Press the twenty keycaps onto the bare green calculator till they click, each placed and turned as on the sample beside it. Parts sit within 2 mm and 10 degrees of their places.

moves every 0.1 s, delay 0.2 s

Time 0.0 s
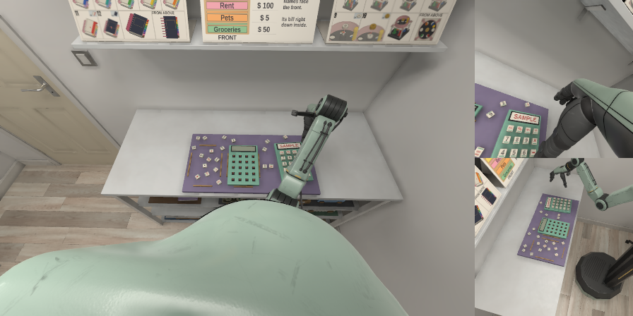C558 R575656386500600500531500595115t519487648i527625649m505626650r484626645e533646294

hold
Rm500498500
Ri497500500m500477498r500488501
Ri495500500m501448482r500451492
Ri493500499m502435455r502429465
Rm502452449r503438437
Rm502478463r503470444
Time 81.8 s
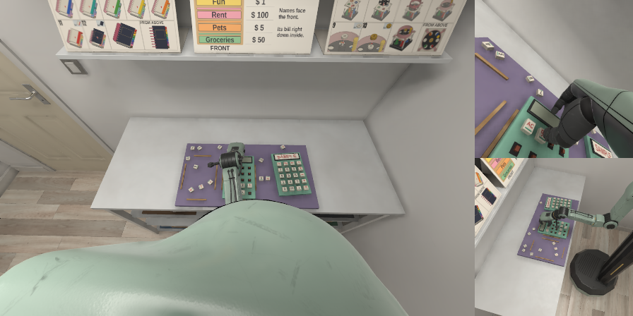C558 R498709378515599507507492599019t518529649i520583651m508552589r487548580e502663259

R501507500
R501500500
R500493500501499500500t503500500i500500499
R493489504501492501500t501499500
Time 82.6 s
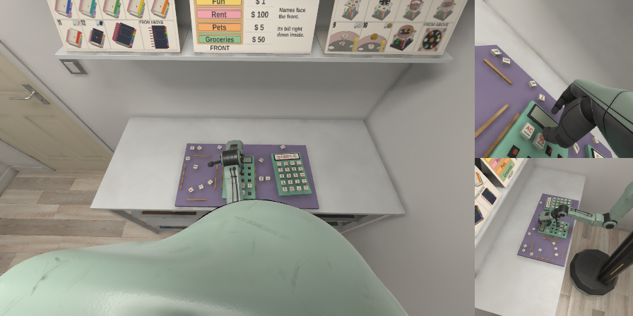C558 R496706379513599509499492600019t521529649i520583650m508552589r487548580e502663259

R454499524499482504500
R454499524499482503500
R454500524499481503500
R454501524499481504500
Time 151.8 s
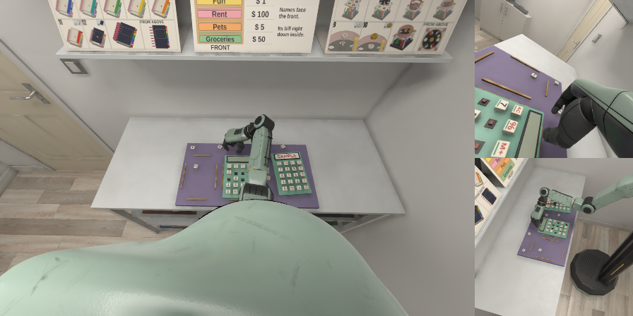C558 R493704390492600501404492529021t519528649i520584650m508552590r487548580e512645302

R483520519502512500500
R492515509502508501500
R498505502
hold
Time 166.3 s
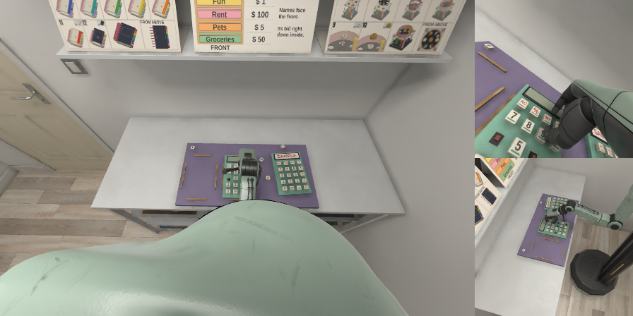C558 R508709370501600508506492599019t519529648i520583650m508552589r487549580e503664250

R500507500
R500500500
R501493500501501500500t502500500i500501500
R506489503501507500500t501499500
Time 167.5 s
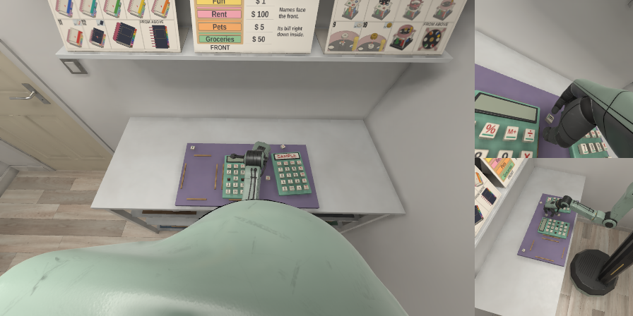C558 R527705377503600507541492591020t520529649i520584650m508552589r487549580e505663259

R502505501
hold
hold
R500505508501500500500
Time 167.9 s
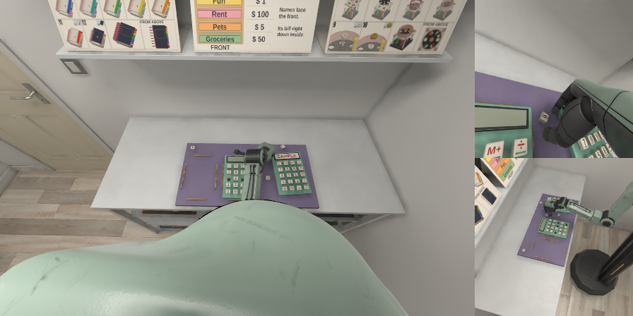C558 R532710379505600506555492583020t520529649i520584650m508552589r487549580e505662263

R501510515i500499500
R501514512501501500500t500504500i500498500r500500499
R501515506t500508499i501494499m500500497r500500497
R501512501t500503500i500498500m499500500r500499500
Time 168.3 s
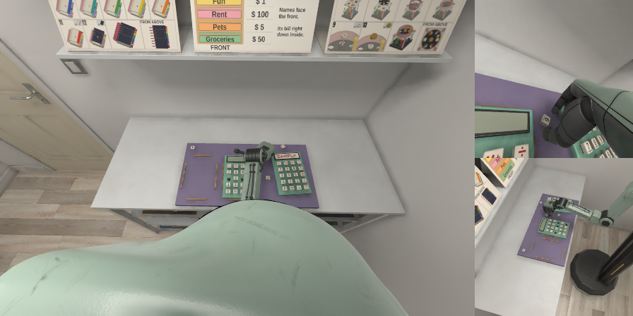C558 R532713383505600507555491583020t520529649i520584650m508552589r487549580e506662266

R501508500t499504500i500496500m500500501r500500501
Rt499503500i500495501m500500502r500500502
Ri501491500
Rt500505500i501496500
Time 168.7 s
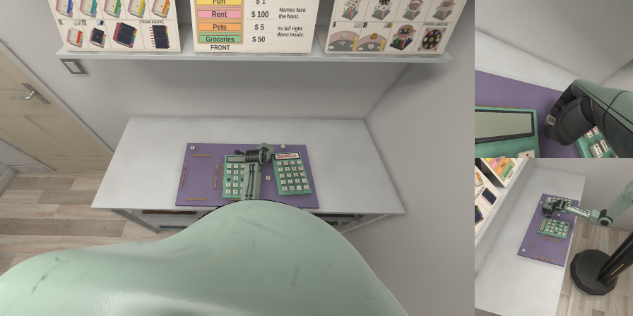C558 R533718384505600508556491583013t520534649i521580650m508552588r487548578e506661267

Rt500505500i500496500
R501497500t500504499i500498499
R501491500t501509497i501491497m500500497r500500498
R500480500t501513496i502486495m500499496r500500496
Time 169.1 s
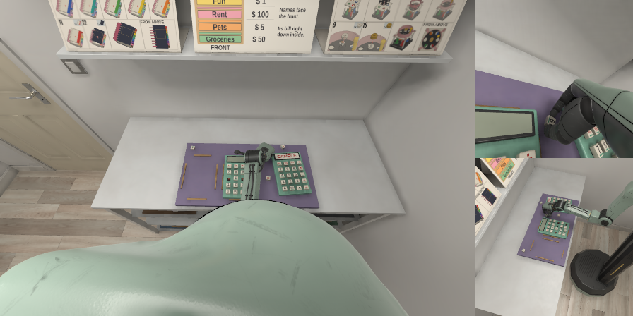C558 R533718385505600508556491583009t519535649i521575650m508552590r487549580e506661267

R499472499500498500500t501514496i502485496
R499475499500492500500m500500496r500500496
R499483498499485500500t502515496m500500496r500500497
R499492497499482500500m500500496r500500497
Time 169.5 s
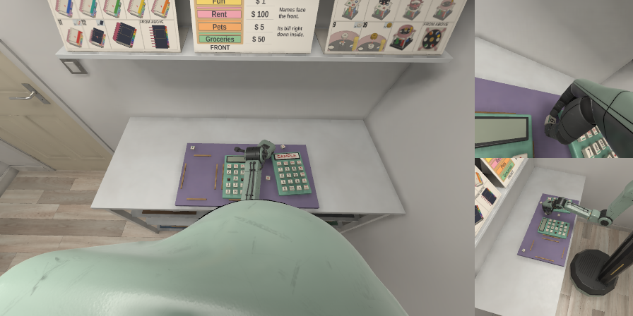C558 R533710384505600508555490583006t519537649i521573649m508552586r487549576e506661267

R498497497500482500500m500500496r500501497
R496498495500482501500
R495497493500482501500t502514496i502487496m500500496r500501497
R494498492501482500500
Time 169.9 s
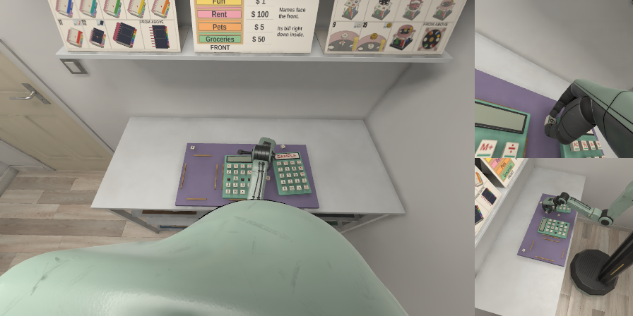C558 R532705383503600508532491594006t519537649i521572650m508552582r487549573e507662265

R492499490500482500500i502488496m500501497r500501497
R491500489500482501500
R490500488500482501500
R489499487500482500500m500501499r500501499
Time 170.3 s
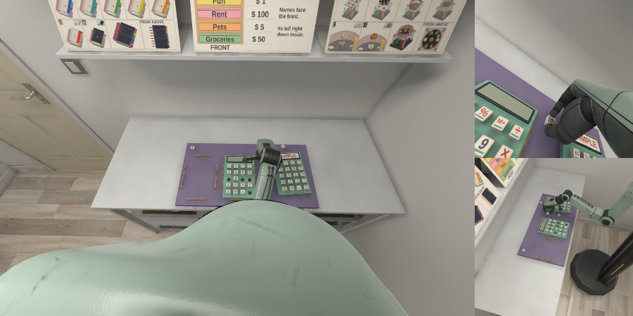C558 R529704380501600509505491599006t519537649i521572650m508552578r487550570e508662262

R489499486500483500500i502487495
R489500486499482501500
R489500486499482501500
R489500486499482500500
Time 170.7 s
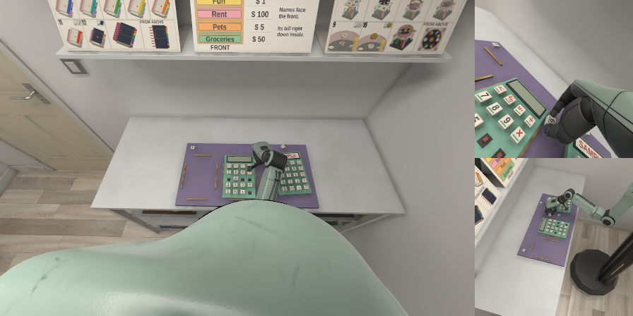C558 R524704374498600510477490597007t519537649i521572650m508554576r487551568e508663260

R488500486499482500500
R488500486499482501500
R489501486499482501500
R489501487499482500500
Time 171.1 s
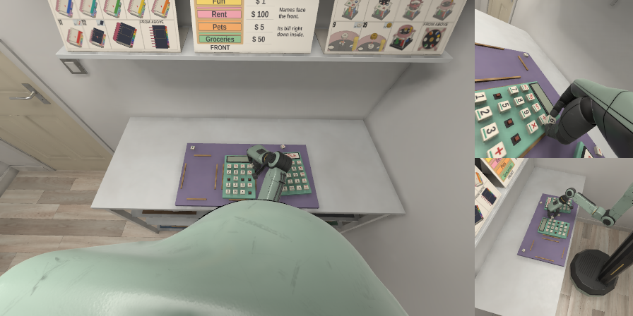C558 R518704368496600508451491587007t519537649i521572649m508554576r487551568e509663260

R489501487499482500500
R489501487499482501500
R489501488499482501500
R491501489500482500500
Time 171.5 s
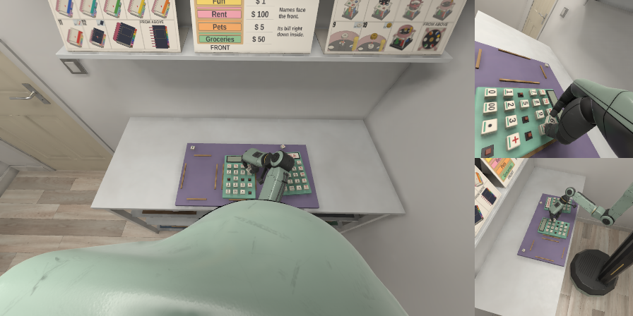C558 R513704361494600507429491570007t519537649i521572649m508554576r487551568e510662261

R492501490499482500500
R493502492499482500500
R494502494499482500500
R495504494499483501500
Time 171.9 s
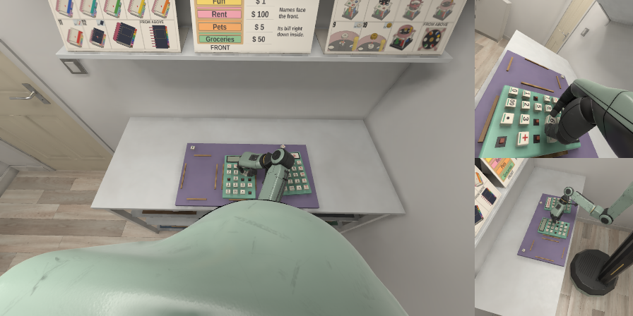C558 R509705356492600505413491548007t519537649i521572649m508554576r487551568e511662264

R496505496499482501500
R497506497499482500500
R499504499500484500500
R500502500500490500500
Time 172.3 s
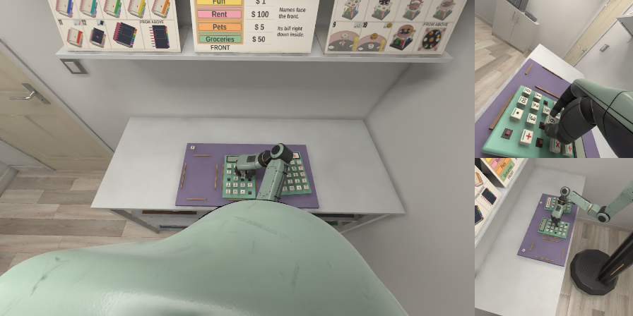C558 R507706354491600503404490526007t519537649i521572649m508554576r487551568e513660271

R500500500
hold
hold
R500505499
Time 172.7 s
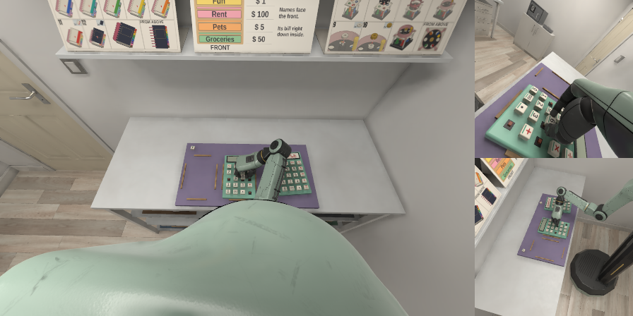C558 R506708353491600501401491506007t519537649i521572649m508554576r487551568e514659275

R500510499500499499500
R500510499
R500507499t501511497i501490497
R500504499t500504499i500497499
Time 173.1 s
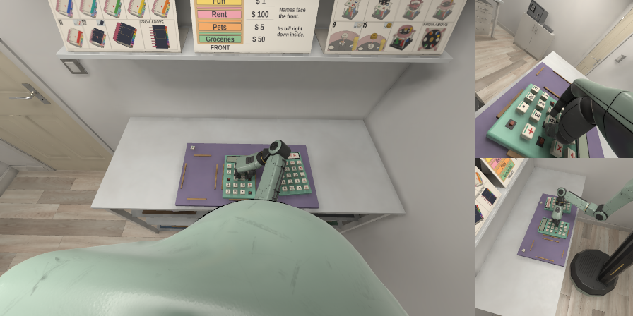C558 R506709353491600501401491506007t519537649i521572649m508554576r487551568e514659275

R500501500t500499500i500501500
R500500500
R501499500i500501500
Rt501500500i499502500
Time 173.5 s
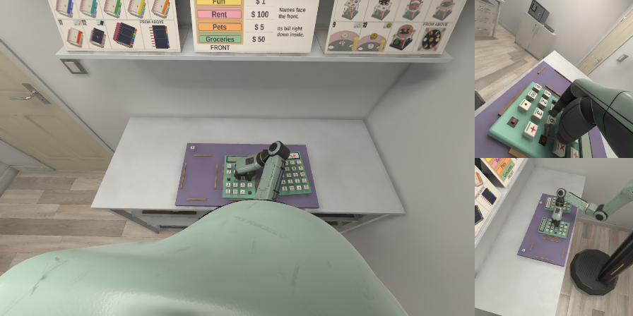C558 R506711353491600501401491505009t519536649i521573649m508554576r487551568e513659275

R501497500t500498500i499504500
R499491500t500494500i499508500m500499503r500499503
R495487501m500497505r500498507
R486491503m500499509r500497508
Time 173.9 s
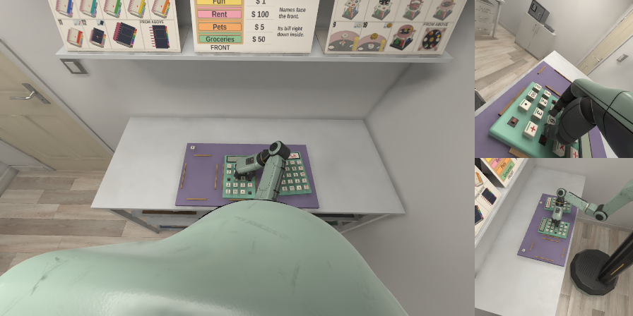C558 R507711352492600500401492505011t519535649i521574649m508554576r487551568e514659275

R480499505t501499500r500498508
R485507504m500500503
R494509502m499500503r500500503
R498502500r500500502
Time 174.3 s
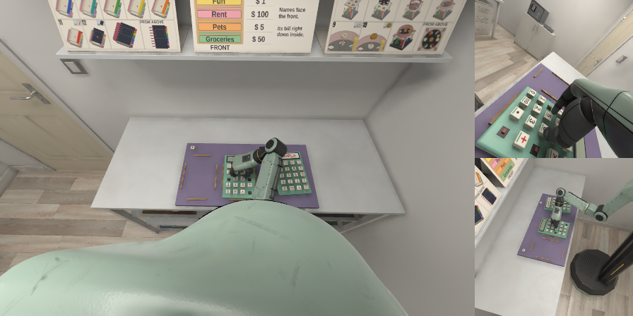C558 R502707354492600501400492505019t519529649i520582649m508552583r487549575e512659275

R497499500t499501500m500500503
R497503500t499501500m500500503
R499507500
R500508499m500501502
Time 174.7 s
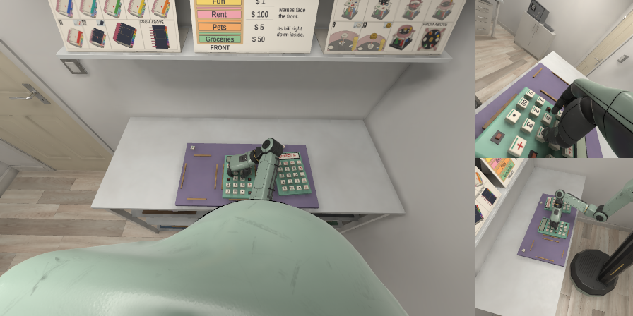C558 R499708354492600500400492505019t520529649i520582649m508552587r487548580e511659275

hold
hold
hold
R499499500
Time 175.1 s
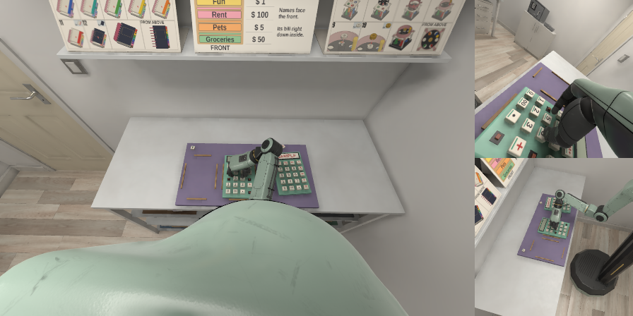C558 R499709355493600501400493505018t519530648i520582649m508552589r487548580e511659276

R500492500500501502500t499498501i500501501
R505489504501506502500
R512491507501512501500t500499500
R523494514502514500500
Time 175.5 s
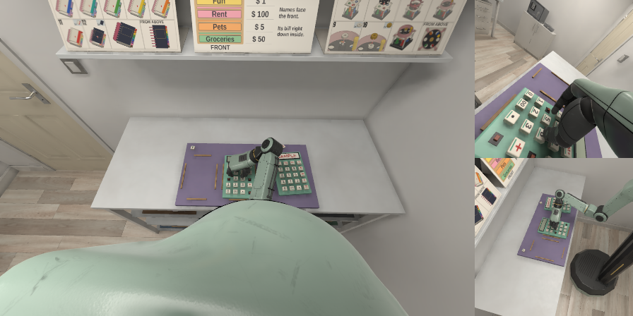C558 R499707354492600501400492506019t519529649i520583650m508552590r487548580e511659275

R533495523502514499500
R540496529502514499500
R543498530502514499500
R544498530502514499500
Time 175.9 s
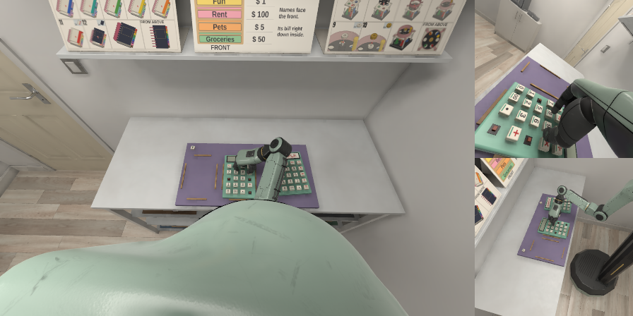C558 R509704361492600504404492525021t519528649i520584651m508552590r487548580e515658276

R544498530503514499500
R544499531503514498500
R544500531502514498500
R544500531502514498500
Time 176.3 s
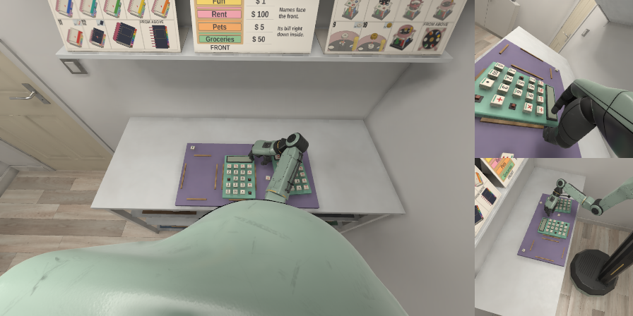C558 R528703375494599508411491545021t519528649i520584651m508552590r487548580e523654284

R544501531502514498500
R543501531502515497500
R543501530503515497500
R540503529503514497500
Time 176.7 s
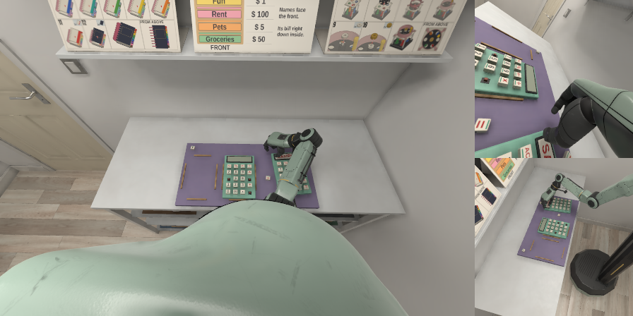C558 R548704388498599511423491563021t519528649i520584651m508552590r487548580e532647293

R536505526502514497500
R525512519502514497500
R515518511502513497500
R506513505502508498500
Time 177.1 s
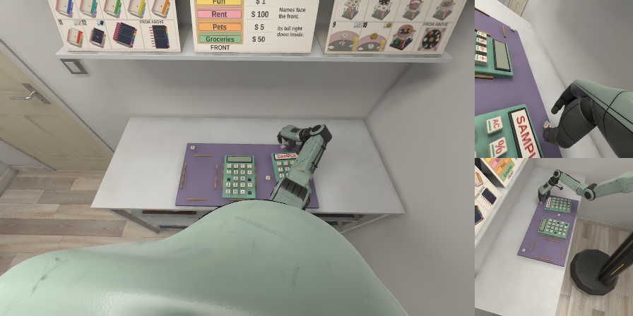C558 R566705401503599513438492578021t519528649i520584651m508552590r487548580e540638302

R501504502501503499500
R499501500
hold
hold
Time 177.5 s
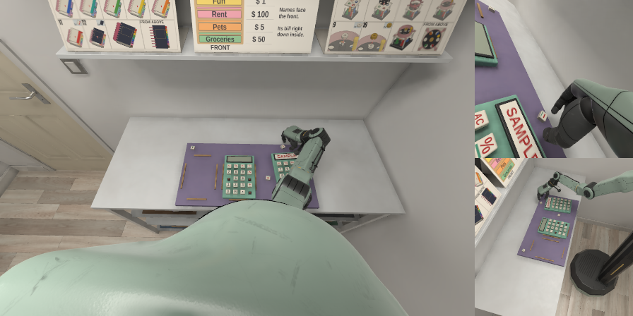C558 R570710404507599514448492585021t519528649i520584651m508552590r487548580e541637303

hold
R492505505501501499500
R486510509501502499500t500501500i499499500
R489514508500502500500
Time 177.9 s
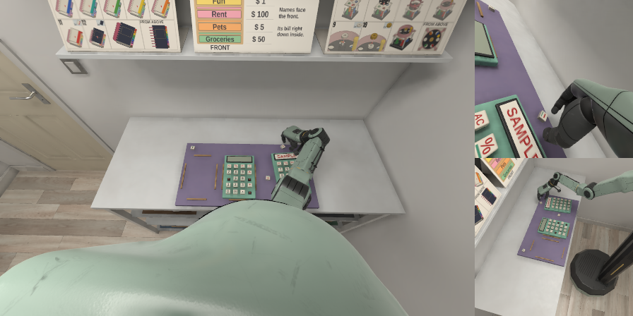C558 R570711404507599514448492585021t519528649i520584651m508552590r487548580e540637302

R495514505t500503500i500496500
R499512502t500506500i501493500
R500508500t500509500i501493500
R500504499t500505500i501493500
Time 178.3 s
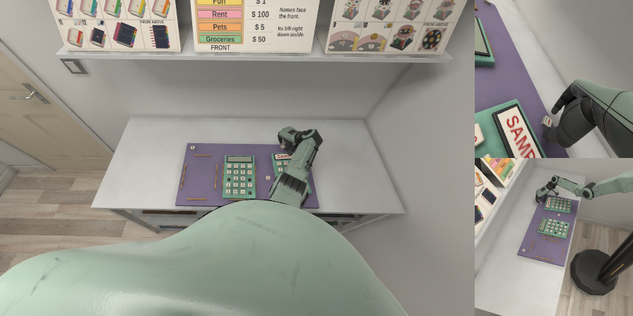C558 R566715407508599514450492586020t519529649i520583651m508552590r487548580e539636305

Rt500505500i501494500
R499502500t500506500
R499501501t501507498i501493498m500500499r500500499
R499497500t502513496i502489496m500499496r500500496
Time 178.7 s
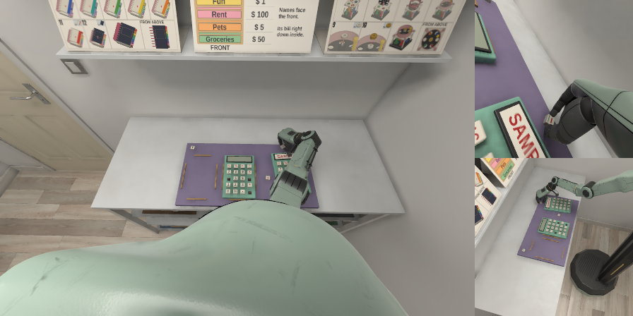C558 R566718407508599514450491586009t519535649i521575651m508552590r487548580e539635306

R499491500
R500480500t501508498i501493498m500500496r500500496
R499471499500499500500t501507498m500500496r500500497
R496473495500493500500m500500496r500500497
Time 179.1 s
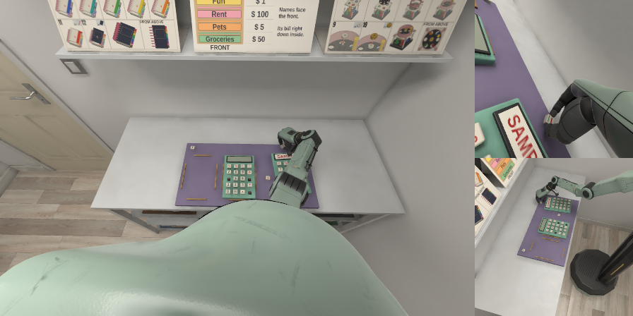C558 R566716407508599514450491586006t519537649i522573650m508552587r487548577e538637304

R490482488500487500500t501509498i501491497m500500496r500500497
R481490478500484500500t501510498i501489497m500500496r500501497
R472495469500483500500t501512497i501488496m500500496r500501497
R466498463499484501500t502514496i502487496m500500496r500501497
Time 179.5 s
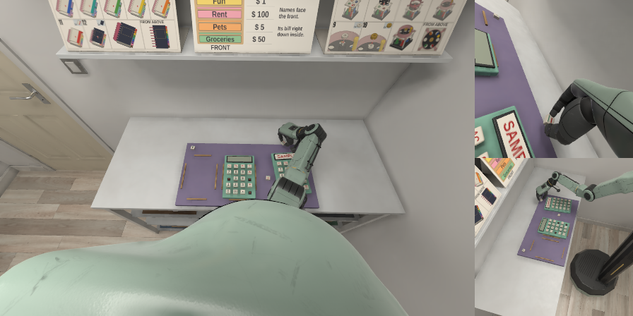C558 R564705405507599516442491581007t519537648i522573650m508552582r487548573e537640301

R464498462499484501500t502515495i502486495m500501497r500501497
R464499462499483501500t502515496
R465500462499483501500m500502499r500502498
R465501462499483501500m500501499
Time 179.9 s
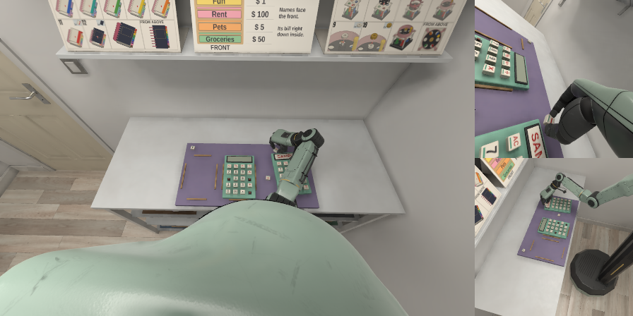C558 R550703390503598517424491565006t519537648i521572650m508552577r487550569e530649291

R465502462499483501500
R465503462499484501500
R465503462499484501500
R465504463499483501500
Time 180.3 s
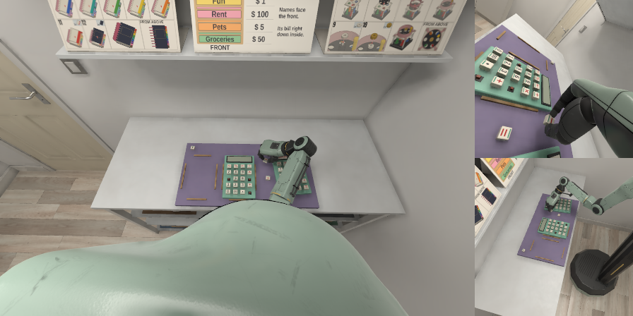C558 R534703373499598518410491543007t519537649i521572650m508554576r487552567e522656280

R468505466499483500500
R476508474499483500500
R486511484499485501500
R493508493499490501500
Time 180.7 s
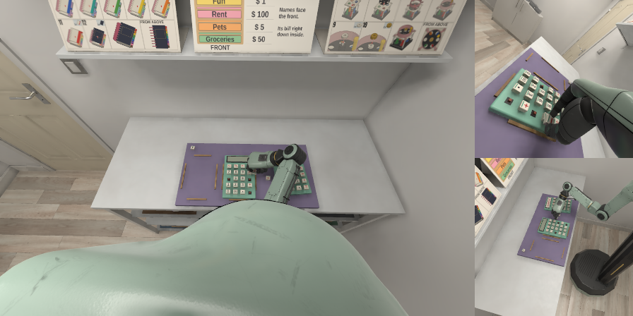C558 R519704357495598517402492520007t519537649i521572650m508554576r487552567e515660270

Rt502513496i502489496
Rt502512497i502490497
R500500500499500501500t502507499i501495499
Rt501507499
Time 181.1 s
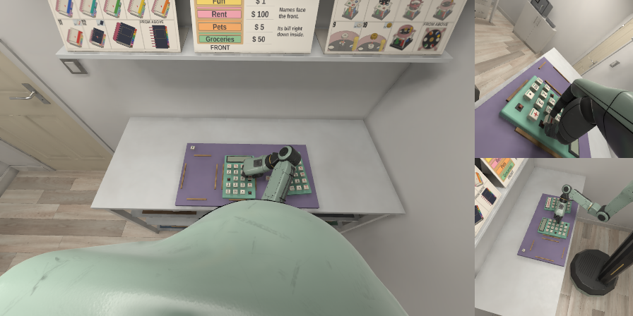C558 R515707353493599516401492506007t519537649i521572650m508554576r487552567e514660269

Rr500500501
Rt501506498i501493498m500500501
R500505500
R500509500500499499500
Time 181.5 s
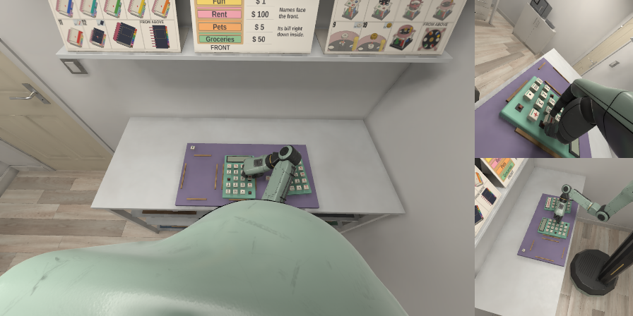C558 R515707353492599515401491506008t519537649i521574650m508554576r487552567e515660270

R500509499m500500501
R500507500t500505499i500495499
R500504500t500502500i500498500
R500501500t500501500i500501500m500500499
